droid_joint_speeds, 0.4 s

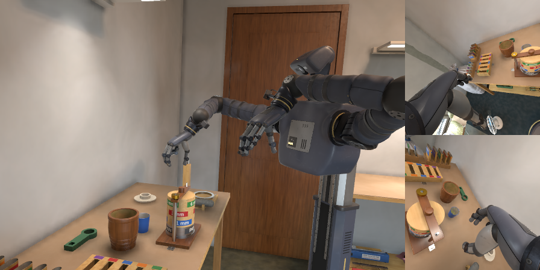R joints 113 64 -117 121 61 -62 69, 507 -270 258, 0 1 -100, 100 -6 0, 52, tips 15 13 124, 24 80 126, 6 80 126, -10 41 66, -22 40 59. L joints 116 50 -88 135 81 -91 85, 401 143 382, 0 0 -100, -100 0 0, 96, tips 15 12 123, 21 -106 124, 4 -106 125, -13 -107 122, -28 -104 102. Torso joints 746. Base. Camera 914 846 528, -42 -90 -12, -91 42 4

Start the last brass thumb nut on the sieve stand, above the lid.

[0.10, 0.70, 0.03, -0.12, 0.65, 0.34, -1.68, 0.45, 0.000, 0.000, 0.000, 0.000, 0.000, 0.000, 0.000, 0.000, 0.000, 0.000, 0.000, 0.000, 0.000, 0.000, 0.000, 0.00, -0.01, 0.00, 0.00, 0.00, 0.00, 0.00, 0.00, 0.000, 0.000, 0.000, 0.000, 0.000, 0.000, 0.000, 0.000, 0.000, 0.000, 0.000, 0.000, 0.000, 0.000, 0.000, 0.000, 0.000, 0.000, 0.000]
